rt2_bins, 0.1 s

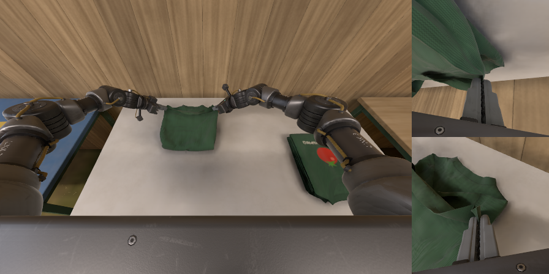R 731 -56 91, 46 56 -69, 77 -64 -1, 3. L 730 245 91, 47 -55 -69, 76 65 0, 2. Base. Head 0 55. Camera 122 0 660, 57 0 -82, 0 -100 0

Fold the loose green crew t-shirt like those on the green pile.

0 128 128 128 128 128 128 243 128 128 128 128 128 128 255 128 128 128 128 128
